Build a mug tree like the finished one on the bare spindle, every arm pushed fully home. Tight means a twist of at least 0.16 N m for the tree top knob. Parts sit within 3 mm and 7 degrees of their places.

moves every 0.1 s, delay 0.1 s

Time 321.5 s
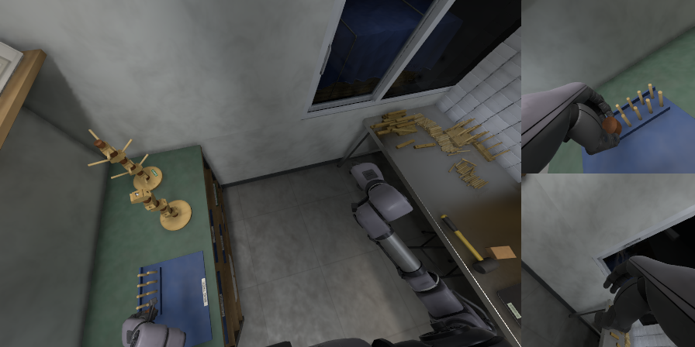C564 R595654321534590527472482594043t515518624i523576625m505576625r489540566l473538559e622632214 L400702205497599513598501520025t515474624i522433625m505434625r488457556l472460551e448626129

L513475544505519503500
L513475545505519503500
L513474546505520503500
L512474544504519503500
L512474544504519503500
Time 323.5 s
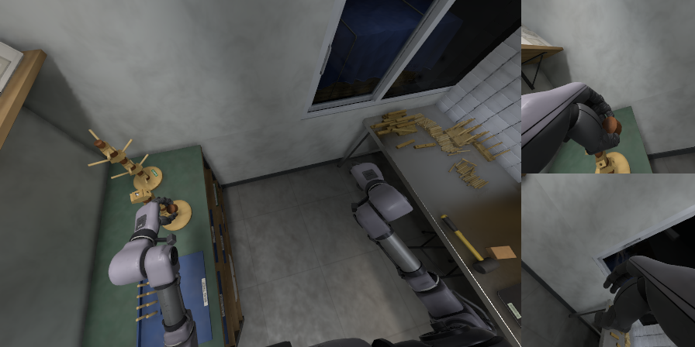C564 R595654321534590527472482594043t515518624i523576625m505576625r489540566l473538559e622632214 L423652289510591541546532417025t515474624i522434625m505434625r488457556l472460551e457653182

L500500499500500499500
hold
hold
B499501501
B494507508
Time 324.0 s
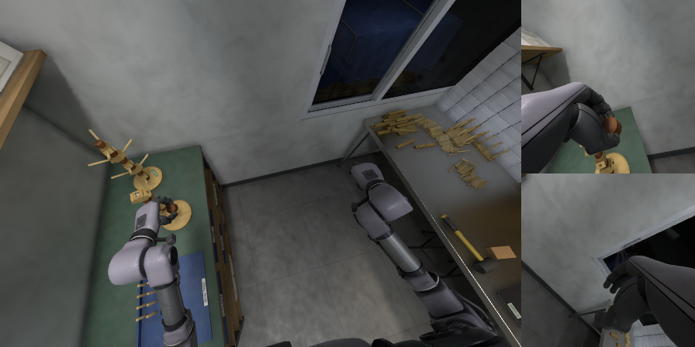C564 R595654321534590527472482594043t515518624i523576625m505576625r489540566l473538559e622632214 L423652289511591541546532417025t515474624i522434625m505434625r488457556l472460551e456653182

B484517521
B472528535
B463537546
B460541551
B461540550
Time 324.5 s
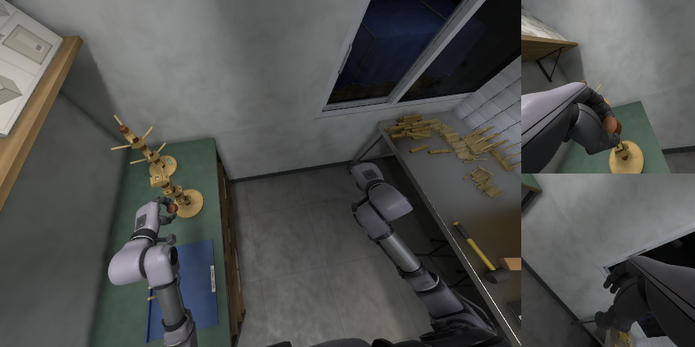C563 R589653321533590527471483594043t515518624i523576625m505576625r489540566l473538559e617631214 L418651287510591541547532418025t515474624i522434625m505434625r488457556l472460551e452653180

B466535544
B475525532
B487513517
hold
hold
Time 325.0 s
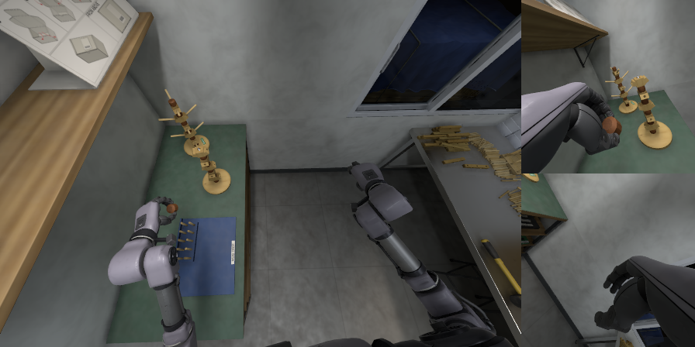C564 R589657319534590526473483595043t515518624i523576625m505576625r489540566l473538559e615635213 L417655288511591541545532417025t515474624i522434625m505434625r488457556l472460551e450656181

hold
hold
hold
hold
R500501500 L500501500
R500506500e500506500 L500506500e500506500
